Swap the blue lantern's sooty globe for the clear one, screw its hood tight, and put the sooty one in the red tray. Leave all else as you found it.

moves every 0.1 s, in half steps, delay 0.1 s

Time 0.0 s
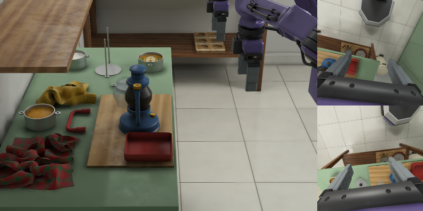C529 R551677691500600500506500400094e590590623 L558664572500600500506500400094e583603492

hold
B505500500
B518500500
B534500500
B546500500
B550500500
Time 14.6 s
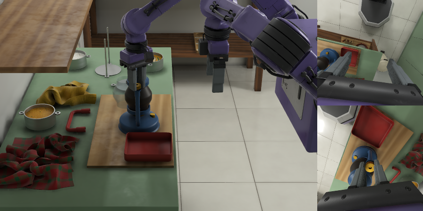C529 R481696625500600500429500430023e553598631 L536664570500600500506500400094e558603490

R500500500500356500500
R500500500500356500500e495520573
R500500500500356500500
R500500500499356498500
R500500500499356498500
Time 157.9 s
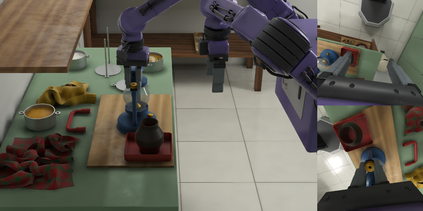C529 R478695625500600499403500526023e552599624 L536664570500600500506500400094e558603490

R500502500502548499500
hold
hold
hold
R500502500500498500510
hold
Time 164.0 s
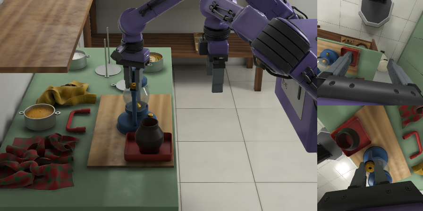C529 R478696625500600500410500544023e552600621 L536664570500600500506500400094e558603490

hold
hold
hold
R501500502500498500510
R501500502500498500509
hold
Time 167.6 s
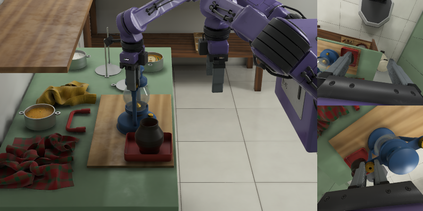C529 R478696625500600500534500594023e547622670 L536664570500600500506500400094e558603490

R502500499500550500500
R502500499500598500500e505476485
R502500499500632500500
R502500499500642500500
R500500500500644500500
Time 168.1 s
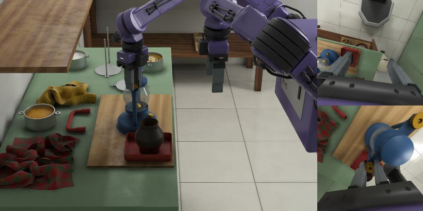C529 R478696625500600500574500568023e548619668 L536664571500600500506500400094e558603490

R500500500500644500500e506462465
R499500498500644500500
R499500498500644500500
R499500498500646500500
R500500500500646500500e504466452
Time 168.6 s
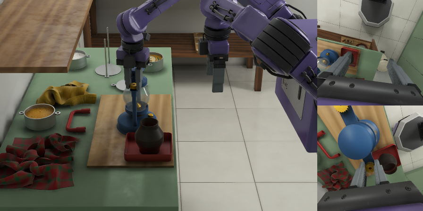C529 R479696625500600500593500464023e549610659 L536664571500600500506500400094e558603490

R500500500500644500500
R500500500500644500500
R498500501500644500500
R498500501500644500500
R498500501502644499500
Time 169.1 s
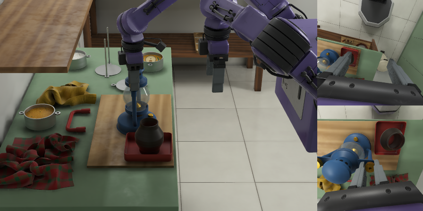C529 R479696625500600500507500400023e550602647 L536664570500600500506500400094e558603490

R499500503502644499500e503488438
R499500503500644500500
R499500503500644500500
R501500502500644500500
R501500502502644499500
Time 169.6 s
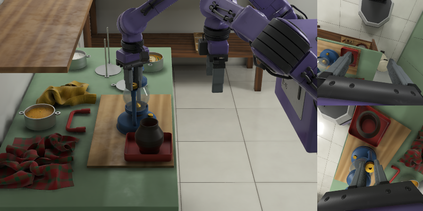C529 R478696625500600499413499450023e551599633 L536664570500600500506500400094e558603490

R501500502502644499500
R501500502502636499500
R501500502502596499500
hold
hold
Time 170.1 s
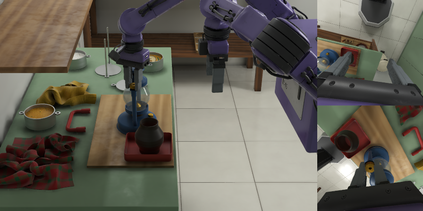C529 R478696625500600500413500549023e552600620 L536664570500600500506500400094e558603490

hold
hold
R501500502500500500510
hold
hold
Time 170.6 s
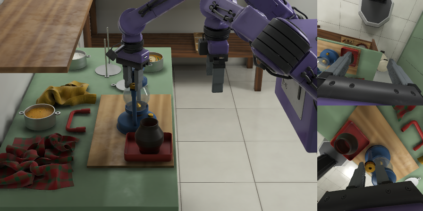C529 R478696625500600500416500554033e552600619 L536664570500600500506500400094e558603490

hold
R501500497500474500500
R501500497500430500500
R500500500500390500500e498494549
R501500502500370500500
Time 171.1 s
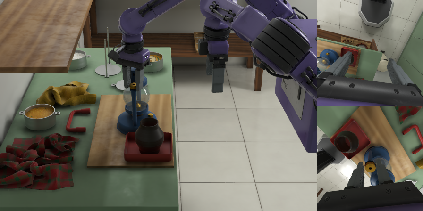C529 R478696625500600500412500547033e552600621 L536664570500600500506500400094e558603490

R501500502500364500500
R500500500500364500500
R499500498500364500500
R499500498500364500500
R500500500500364500500e496510564
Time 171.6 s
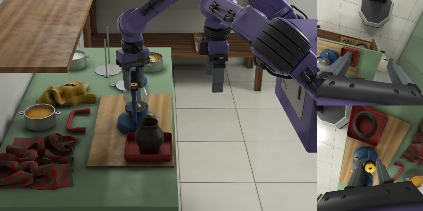C529 R478696625500600500418500442033e551600633 L536664570500600500506500400094e558603490

R501500502500364500500
R501498502500364500500
R500498500500364500500
R500500500500364500500
R500500500500364500500e495530558
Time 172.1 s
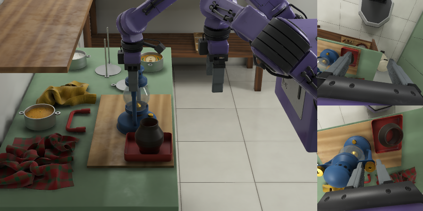C529 R478696625500600500511500401033e550603647 L536664571500600500506500400094e558603490

R500500500500364500500
R500500500500364500500
R500500500500364500500
R500500500500364500500e494538547
R502500499500364500500
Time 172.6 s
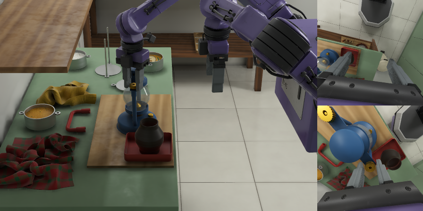C529 R478696625500600500592500461033e549610658 L536664571500600500506500400094e558603490

R500500500498364501500
R500500500500364500500
R500500500500364500500e495540532
R500500500500364500500
R500500500498364501500
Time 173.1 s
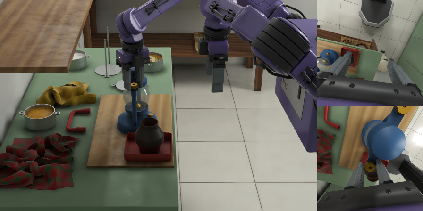C529 R478696625500600500579500561033e547618667 L536664571500600500506500400094e558603490

R500500500498390501500
R500500500500434500500
R502500499500474500467
hold
hold
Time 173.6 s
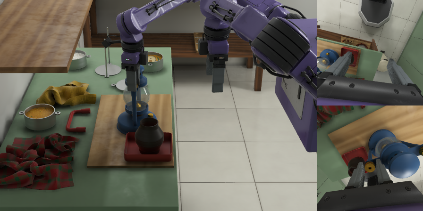C529 R478696625500600500520500598024e547623670 L536664571500600500506500400094e558603490

hold
R500500500500526500500
R500500500500572500500e502486492
R500500500500612500500
R500500500500632500500
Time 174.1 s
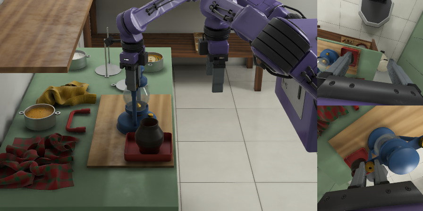C529 R478696625500600500544500590023e547622670 L536664570500600500506500400094e558603490

R502500499500636500500
R502500499500636500500e505464471
R499500498500636500500
R499500498500636500500
R500500500500636500500e504464459
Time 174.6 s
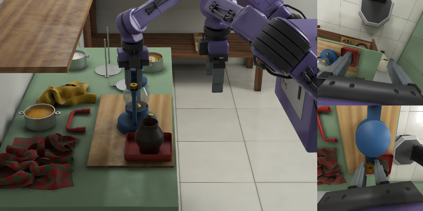C529 R478696625500600499600500507023e548614664 L536664571500600500506500400094e558603490

R500500500502636499500
R500500500502636499500
R500500500502636499500e503468450
R500500500500636500500
R500500500500636500500
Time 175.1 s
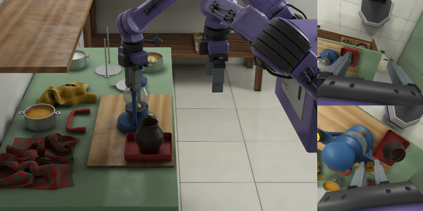C529 R478696625500600500555500417023e549606654 L536664570500600500506500400094e558603490

R500500500500636500500
R500500500500636500500
R500500500500636500500e504484443
R500500500500636500500
R500500500500636500500
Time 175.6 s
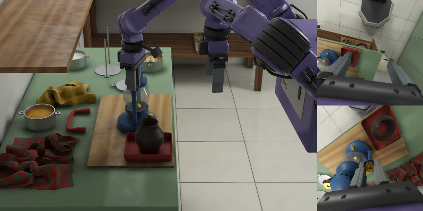C529 R478696625500600500454500411023e551601641 L536664570500600500506500400094e558603490

R500500500500636500500
R500500500500636500500
R500500500500636500500
R500500500502636499500
R500500500502636499500
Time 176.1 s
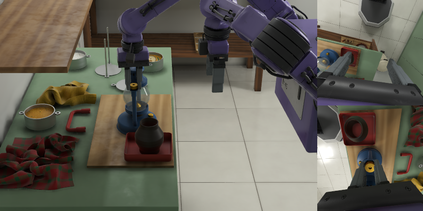C529 R478696625500600499400500496023e551599628 L536664570500600500506500400094e558603490

R500500500502612499500e500506460
R500500500500566500500
hold
hold
hold
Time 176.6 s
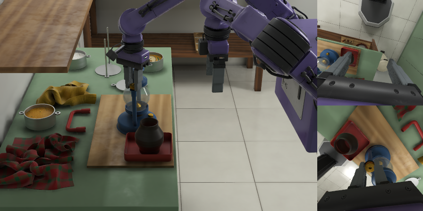C529 R478696625500600500416500554023e552600620 L536664571500600500506500400094e558603490

R500500500500500500510
R500500500500500500509
hold
hold
R500500500500492500500
R500500500500450500500
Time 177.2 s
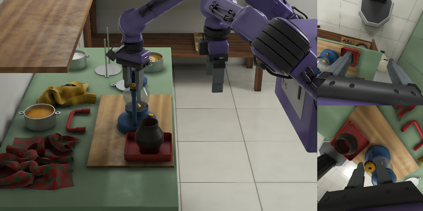C529 R478696625500600500416500554032e552600620 L536664570500600500506500400094e558603490

R500500500500402500500
R500500500500368500500
R501500502500358500500
R501500502500356500500
R502498499500356500500
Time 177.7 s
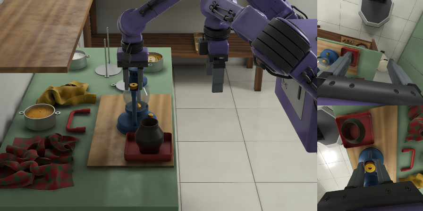C529 R478696625500600500401500487032e551599628 L536664570500600500506500400094e558603490

R502498499500356500500e496508567
R500500500500356500500
R500500500500356500500
R500500500500356500500
R500500500500356500500
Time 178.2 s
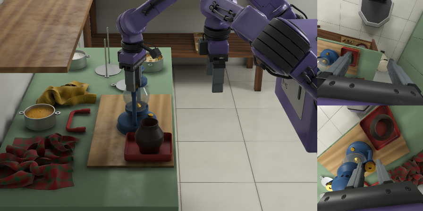C529 R478696625500600500469500405032e550601642 L536664570500600500506500400094e558603490

R500500500500356500500e494528564
R500500500500356500500
R500500500500356500500
R500500500500356500500
R500500500500356500500e495540551
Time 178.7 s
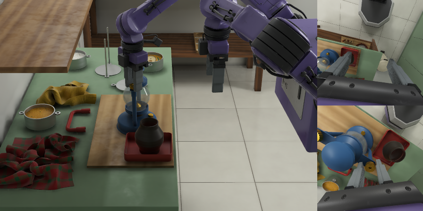C529 R478696625500600500572500431032e549607655 L536664571500600500506500400094e558603490

R500500500500356500500
R500500500500356500500
R500500500500356500500
R500500500500356500500e495544537
R500500500500356500500
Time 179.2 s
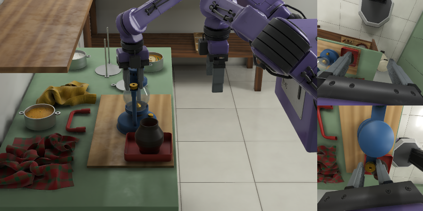C529 R478696625500600500597500524032e548616665 L536664571500600500506500400094e558603490

R500500500500356500500
R500500500498356501500
R502500499498364501500
R502500499500406500500
R500500500500452500467
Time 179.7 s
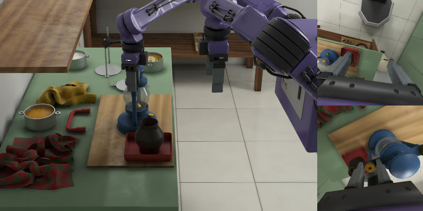C529 R478696625500600500511500599032e547624671 L536664571500600500506500400094e558603490

hold
hold
hold
R500500500500510500500
R500500500500550500500e501494497
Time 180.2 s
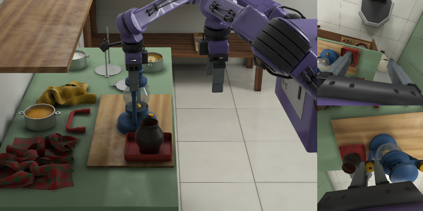C529 R478696625500600500490500599023e547626672 L536664570500600500506500400094e558603490

R500500500500598500500
R500500500500632500500
R500502500500642500500
R500502500500644500500e505464475
R500502500500644500500
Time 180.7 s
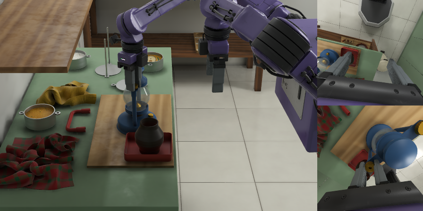C529 R478696625500600500565500576023e547621669 L536664570500600500506500400094e558603490

R500502500500644500500
R500504500500644500500e503462465
R500504500502646499500
R500504500502646499500
R500504500502644499500
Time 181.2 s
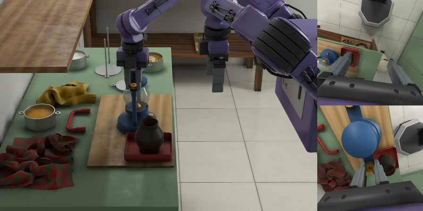C529 R478696625500600500597500474023e548612662 L536664570500600500506500400094e558603490

R500506500500644500500e505468452
R500506500500644500500
R500506500500644500500
R502506499499644498500
R502508499499644498500
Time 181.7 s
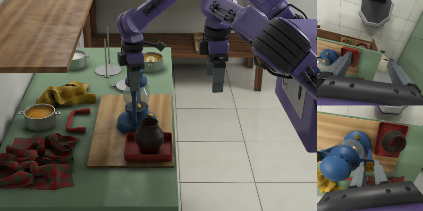C529 R478696625499600500519500402023e550604650 L536664570500600500506500400094e558603490

R502508499501644497500e503484438
R502508499501644497500e501488440
R502508499501644497500
R502508499500644500500
R502510499502644499500
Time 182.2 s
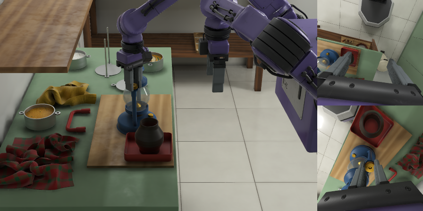C529 R478696625500600500427499432023e551600636 L536664570500600500506500400094e558603490

R502510499502644499500
R502510499501644497500
R500510500499636498500
R500510500500596500500
hold
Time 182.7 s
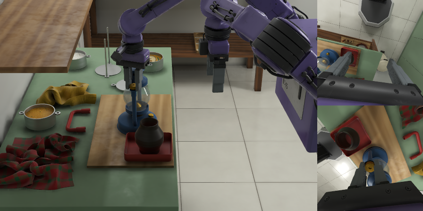C529 R478696625500600500406500535023e551600622 L536664570500600500506500400094e558603490

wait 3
R501506497
R501502497
R501500497
R501500497501500497510
hold
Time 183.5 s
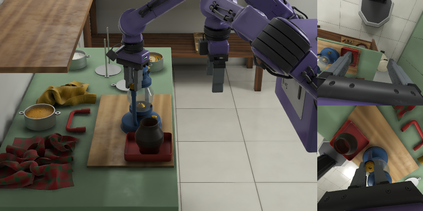C529 R478696626499600500416500554023e552600619 L536664571500600500506500400094e558603490

hold
R502500499500500500500
R502496499
R503474501
R502448499500498500500
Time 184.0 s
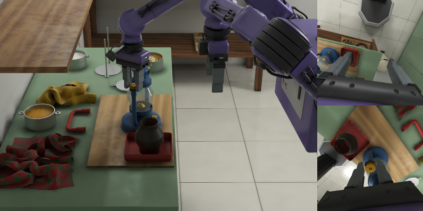C529 R478696625500600500416500554033e551600619 L536664570500600500506500400094e558603490

R504428500500490500500
R513422499500476500506
R542426499500448500500e553454527
R572434501500420500530
R603446500500398500500
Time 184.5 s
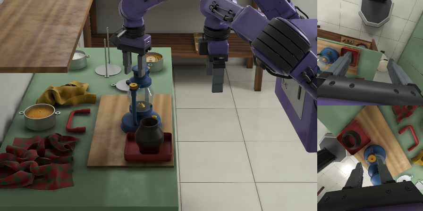C529 R481682625500600500409500542039e558594621 L536664570500600500506500400094e558603490

R616456499500392500525
R598470496501410497500
R570484498501436497500e558478541
R547494498501458497500e534492571
R539498498500464496500e515514641
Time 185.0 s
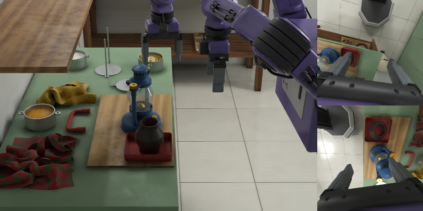C529 R502673625499600500404499474092e578583631 L536664571500600500506500400094e558603490

R538494499499466498500e505534673
R537490502500466500500e502546658
R540490503500464500500e505552630
R549490499500456500500e505560618
R547492496500458500500e507558598
